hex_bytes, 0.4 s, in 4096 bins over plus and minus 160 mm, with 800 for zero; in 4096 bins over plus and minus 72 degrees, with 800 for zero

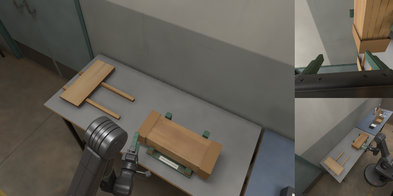R -49 954 449, 22 0 97, 0 100 0, 110. Base. Camera 1148, 0 80 59, 100 0 0

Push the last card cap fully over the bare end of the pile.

7ED6897D2800800800002800800800
